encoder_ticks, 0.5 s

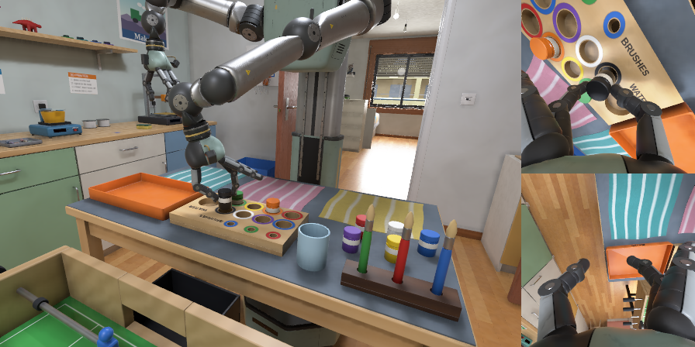R joints 124 56 -132 113 -70 11 44, 480 -339 292, 1 1 -100, -15 99 1, 56, tips 0 -38 145, 23 99 132, 0 36 147, -23 99 132. L joints 62 -11 -18 8 -45 -83 -155, 617 85 71, -22 18 -96, 78 -55 -29, 29, tips 0 12 144, 23 -106 126, 0 -35 150, -23 -106 126. Torso joints 870. Base. Camera 1072 542 318, -77 -56 -29, -59 80 2
3456,2685,546,3337,1249,2177,2547,56,0,-38,145,23,99,132,0,36,147,-23,99,132,2748,1928,1840,2143,1541,1101,282,29,0,12,144,23,-106,126,0,-35,150,-23,-106,126,870,0,0,2048

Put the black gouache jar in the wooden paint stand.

3457,2685,546,3337,1247,2178,2547,56,0,-38,145,23,103,128,0,36,147,-23,103,128,2712,1936,1865,2210,1553,1057,266,14,0,3,140,23,-106,125,0,-22,148,-23,-106,125,869,0,0,2048
